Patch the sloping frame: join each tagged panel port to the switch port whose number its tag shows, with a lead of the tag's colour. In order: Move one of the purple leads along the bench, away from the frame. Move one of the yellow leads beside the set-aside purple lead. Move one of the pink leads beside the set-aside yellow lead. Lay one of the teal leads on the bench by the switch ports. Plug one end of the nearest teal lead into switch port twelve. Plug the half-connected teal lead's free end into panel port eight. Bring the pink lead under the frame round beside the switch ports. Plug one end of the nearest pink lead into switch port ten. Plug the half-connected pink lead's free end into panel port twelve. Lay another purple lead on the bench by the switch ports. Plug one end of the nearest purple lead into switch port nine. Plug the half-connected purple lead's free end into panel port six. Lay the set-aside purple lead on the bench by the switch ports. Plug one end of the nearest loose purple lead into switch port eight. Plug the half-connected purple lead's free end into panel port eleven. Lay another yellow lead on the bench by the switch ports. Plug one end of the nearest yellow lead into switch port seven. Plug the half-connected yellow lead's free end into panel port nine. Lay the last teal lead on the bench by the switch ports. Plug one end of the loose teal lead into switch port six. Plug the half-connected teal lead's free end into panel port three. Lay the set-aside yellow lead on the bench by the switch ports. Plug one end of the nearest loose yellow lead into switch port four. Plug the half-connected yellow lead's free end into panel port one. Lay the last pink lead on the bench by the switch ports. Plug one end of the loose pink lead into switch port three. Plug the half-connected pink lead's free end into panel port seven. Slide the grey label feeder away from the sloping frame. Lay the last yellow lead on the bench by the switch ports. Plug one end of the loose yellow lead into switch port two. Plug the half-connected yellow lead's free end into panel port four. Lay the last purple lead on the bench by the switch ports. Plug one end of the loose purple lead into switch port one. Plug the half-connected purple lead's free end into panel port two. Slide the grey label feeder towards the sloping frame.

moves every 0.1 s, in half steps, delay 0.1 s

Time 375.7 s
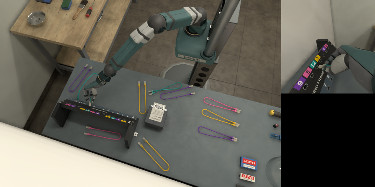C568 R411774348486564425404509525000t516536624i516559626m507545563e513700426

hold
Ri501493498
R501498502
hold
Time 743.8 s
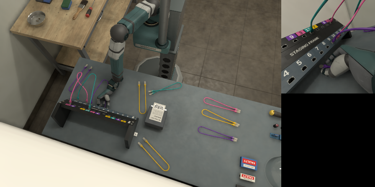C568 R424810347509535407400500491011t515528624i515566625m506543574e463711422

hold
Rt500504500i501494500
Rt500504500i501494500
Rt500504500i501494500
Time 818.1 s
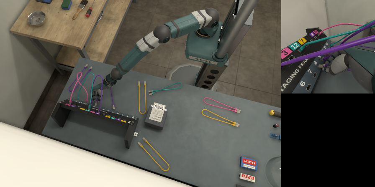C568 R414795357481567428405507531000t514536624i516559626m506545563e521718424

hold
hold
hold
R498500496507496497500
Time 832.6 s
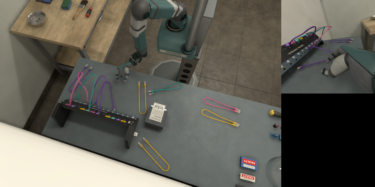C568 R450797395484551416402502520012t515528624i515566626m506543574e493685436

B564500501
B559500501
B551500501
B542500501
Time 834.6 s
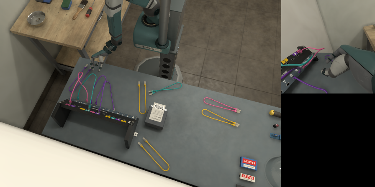C568 R414775406484551415402502519012t515528624i515566626m506543574e465668457

R520370477500492500500
R543394451500484500500
R563422426500478500500
R578458408500472500500
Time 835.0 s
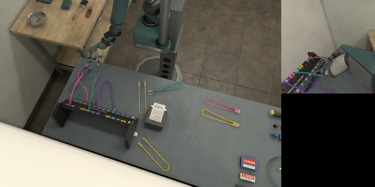C568 R419753401489551415401502514012t515528624i515566626m506543574e487653473

R587484397500470500500
R593498392500468500500
R593504392500468500500
R594516394500470500500
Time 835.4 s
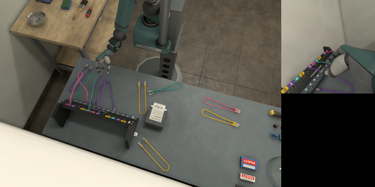C568 R438747379508552415400502491012t515528624i515566626m506543574e493652472

R589534398499472498500
R572570418497478499500
R552606442498484501500
R531630468
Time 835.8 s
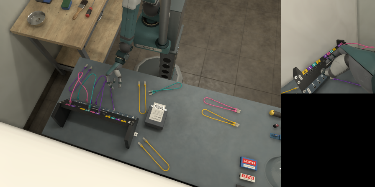C568 R453754363522551417403502476012t515528624i515566626m506543574e492656459

R516640486
R505640497
R500636500
R484618494500502500500
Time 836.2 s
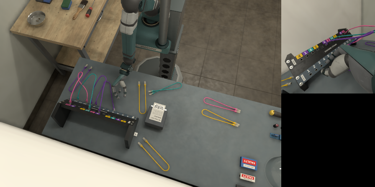C568 R457781358525551418404501472012t515528624i515566626m506543574e483673436

R467594487500504500500
R455562479500506500500
R450536477500508500500
R453518480
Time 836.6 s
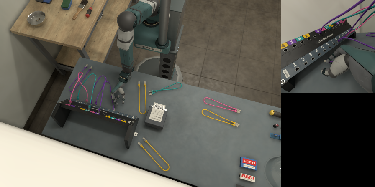C568 R451803354523551417403501475012t515528624i515566626m506543574e475691424

R462512485502506499500
R477506493
R490502498500502500500
hold
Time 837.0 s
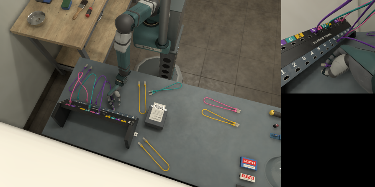C568 R445805351520551417403502477012t515528624i515566626m506543574e472695424

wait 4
R501500502
hold
R501498502
hold
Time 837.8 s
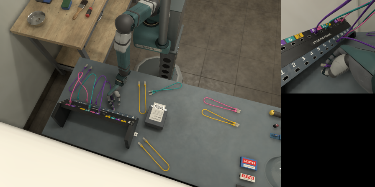C568 R444805352520551416403502478012t515528624i515566626m506543574e472695423

hold
R514500496497498499500
R531502490496496500500
R552502484493492499500
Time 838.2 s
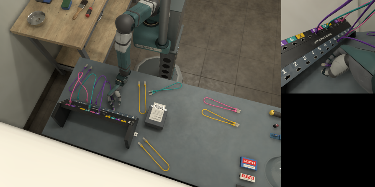C568 R446805351521550416403502477012t515528624i515566626m506543574e472695423

R568502479490490498500
R578502474487488495500
R585502473485486496500
R583502474487486495500
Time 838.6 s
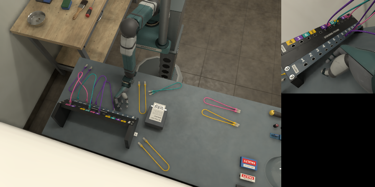C568 R458805347527545415404502471012t515528624i515566626m506543574e478698419

R575502476487488495500
R558502482489490496500
R541500488495492498500
R523500493497496499500
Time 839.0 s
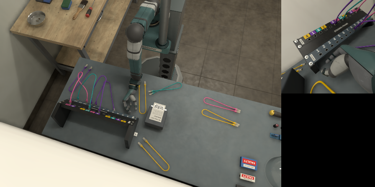C568 R474805342536536414408502462012t515528624i515566626m506543574e485702415

hold
hold
hold
B504500500
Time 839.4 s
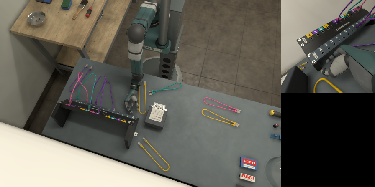C568 R476805342537535414408502461012t515528624i515566626m506543574e487702414

B516500499
B532500499
B546500498
B554500498
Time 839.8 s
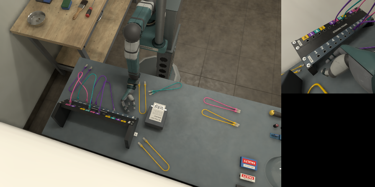C568 R470805344537535414408501461012t515528624i515566626m506543574e481702416

B556500497
B550500498
B538500498
B522500499
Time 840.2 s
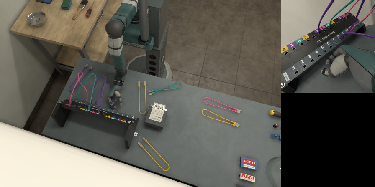C568 R446805351537535414408502461012t515528624i515566626m506543574e459702423

hold
hold
hold
hold
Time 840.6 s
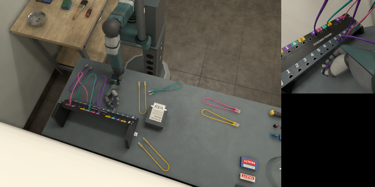C568 R443805352537535414408502461012t515528624i515566626m506543574e454702424

hold
hold
hold
hold
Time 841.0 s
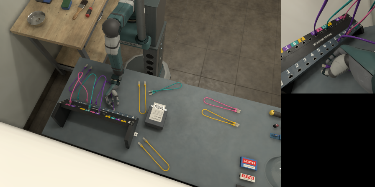C568 R443805352537535414408502462012t515528624i515566626m506543574e454702424

R493506490
R488512479
R489518481
R492520488
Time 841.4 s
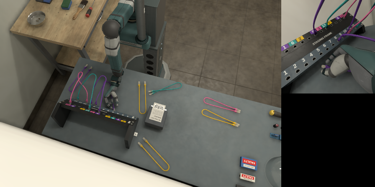C568 R441807350536535414408502462012t515528624i515566626m506543574e453704424

R496518495500500500500
R497514499
hold
hold
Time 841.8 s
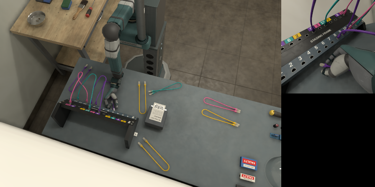C568 R440810349536535413407501462012t515528624i515566626m506543574e453708423

hold
Rt500502500i500496500
Rt500505500i500494500
Ri500493500
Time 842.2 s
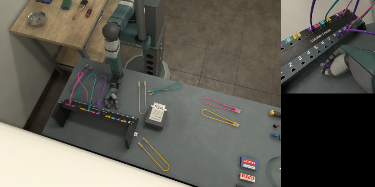C568 R440810349536535413407501462011t515529624i515565626m506543574e453708423

R500502500t500505500i501493500
Rt500505500i501493500
Ri501492499
Rt500504499i501493498
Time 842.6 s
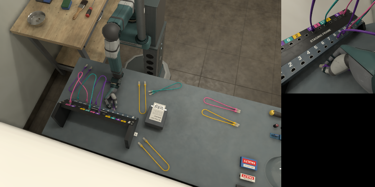C568 R440810349536535413407501462003t516533625i516559627m506543574e453708423

Rt500511496i502486495m500500497
Rt501518494i503481493
Rt501519494i503481493m500500497
Rm500500497
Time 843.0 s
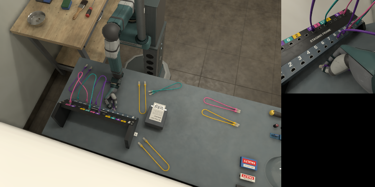C568 R440810349536535414407501462001t516534625i516556626m506544572e453708423

Rm500500497
Rm500500497
hold
Rm500500497
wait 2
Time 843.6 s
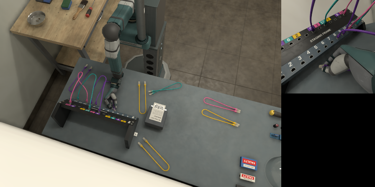C568 R440810349536535414407501462001t516534625i517556626m506544568e453708423

R497496508t500513496i502486495m501500497
R493490514500502500500
R491486524m500500497
R491486528500504500500t500509498i501490497m500500497
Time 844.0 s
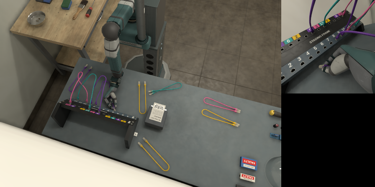C568 R440809351535535413407501463001t516534625i517556626m507544565e452707423

R498480529503502501500m500501498
R514470524505498502500
R537458513509492505500t501510497
R552448502511488506500
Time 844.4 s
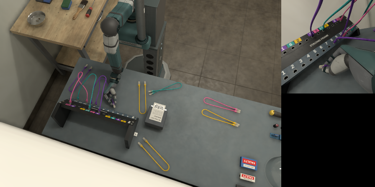C568 R441804356535538414407502463002t515534625i516557627m507545563e452701425

R550434494511488504500
R540420490507490501500
R522408490500496500500
R508400489497498499500
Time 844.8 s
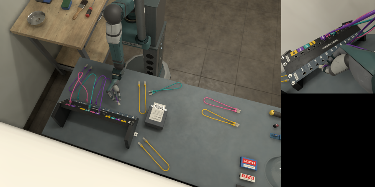C568 R450790355540544420410502456002t515534625i516557627m507545563e459686432

R499398489495500498500
R497396488494502496500
R497404488494502496500t501510497i502488496m500500501
R498414490495500498500i502489496
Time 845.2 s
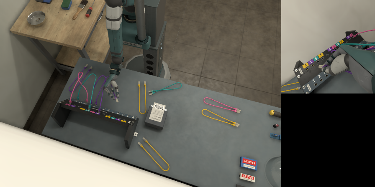C568 R449769353540540418410502457002t515534625i516557627m507545563e462672444

R498434492
R499454494497500499500
R498476496
hold
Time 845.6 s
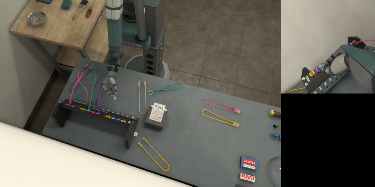C568 R449756351540538417410502457002t515534625i516557626m507545564e464664453

hold
hold
B496500500
B486500500
R503500501 B470500500
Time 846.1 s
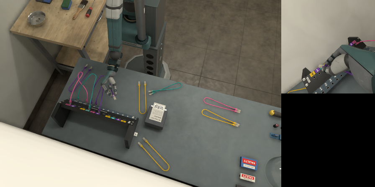C568 R449756351540538417410502457002t515534625i516557626m507545564e465664453

R506500499500500500500 B456500500
B445500500
B441500500
B441500501
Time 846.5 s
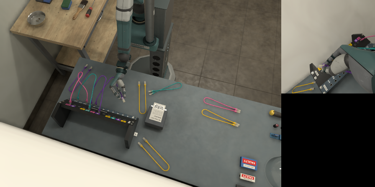C568 R465756346540537417410502457002t515534625i516557626m507545564e480664448

B446500501
B455500500
B469500500
B485500500
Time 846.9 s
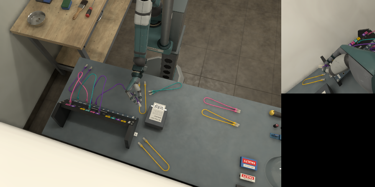C568 R485756340540538417410502457002t515534625i516557626m507545564e502664442

hold
hold
hold
hold
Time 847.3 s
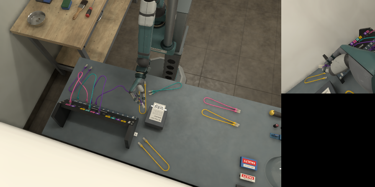C568 R490756338540537417410502457002t515534625i516557626m507545564e505664440

hold
hold
hold
hold
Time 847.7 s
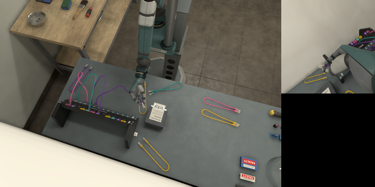C568 R490756338540538417410502457002t515534625i516557626m507545564e505664440

R486500507500504500500
R468500513500506500500
R449500518500510500500
R435500522500514500500
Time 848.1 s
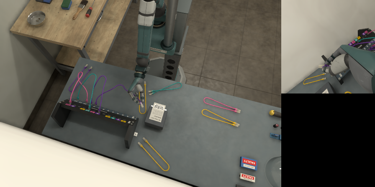C568 R487756339539537416409502459002t515534625i516557626m507545564e504664441

R422500528500516500500
R415500531500518500500
R413500532500518500500
R413500530500518500500t502510497i501488496
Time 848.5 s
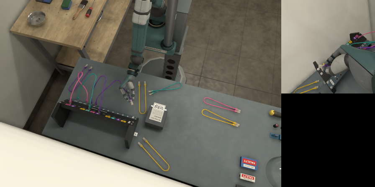C568 R474756344531537413406502467002t515534625i516557626m507545564e499663443

R418500528500516500500
R426500526500514500500
R441500521500512500500i502489497
R458500515500508500500
